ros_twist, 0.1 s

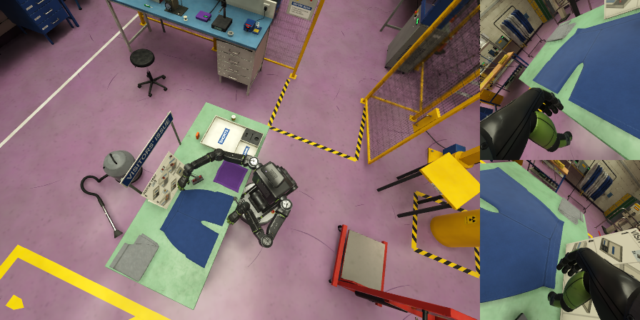R 628 -400 118, 0 1 -100, 93 36 0, 47, tips 15 16 124, 21 77 125, 4 78 125, -12 78 122, -27 80 109. L 433 45 111, -1 0 -100, -100 -6 1, 46, tips 15 -16 124, 21 -77 125, 4 -78 125, -12 -79 122, -27 -80 109. Base. Camera 632 232 1893, -28 -30 -91, -83 56 7

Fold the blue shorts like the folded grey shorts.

right_twist: {linear: {x: 0.037, y: 0.007, z: -0.059}, angular: {x: -0.02, y: -0.04, z: 0.07}}
right_gripper: {position: 0.047}
right_thumb: {thumb_x: 0.000, thumb_y: 0.000, thumb_z: 0.000}
right_index: {index_x: 0.000, index_y: 0.000, index_z: 0.000}
right_middle: {middle_x: 0.000, middle_y: 0.000, middle_z: 0.000}
right_ring: {ring_x: 0.000, ring_y: 0.000, ring_z: 0.000}
right_little: {little_x: 0.000, little_y: 0.000, little_z: 0.000}
left_twist: {linear: {x: -0.089, y: -0.203, z: -0.055}, angular: {x: -0.04, y: -0.04, z: 0.17}}
left_gripper: {position: 0.046}
left_thumb: {thumb_x: 0.000, thumb_y: 0.000, thumb_z: 0.000}
left_index: {index_x: 0.000, index_y: 0.000, index_z: 0.000}
left_middle: {middle_x: 0.000, middle_y: 0.000, middle_z: 0.000}
left_ring: {ring_x: 0.000, ring_y: 0.000, ring_z: 0.000}
left_little: {little_x: 0.000, little_y: 0.000, little_z: 0.000}
cmd_vel: {linear: {x: 0.000, y: 0.000}, angular: {z: 0.00}}
